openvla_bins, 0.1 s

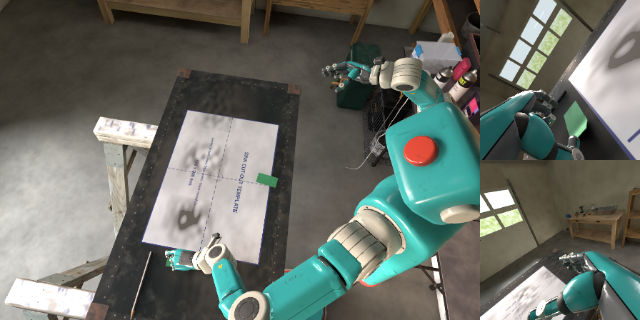R 225 -197 779, -89 42 19, -24 -77 58, 63, tips 10 -8 81, 14 69 82, 3 70 83, -8 70 80, -19 69 68. L -164 269 858, -33 45 83, 93 31 21, 29, tips 11 -4 72, 10 -56 73, 4 -29 49, -7 -27 44, -14 -26 40. Camera 2035, 4 -52 -85

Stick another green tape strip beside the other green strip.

128 128 128 128 128 128 255 128 128 128 128 128 128 128 128 128 128 128 128 128 128 128 127 128 127 128 128 128 53 128 127 128 128 128 128 128 128 128 128 128 128 128 128 128
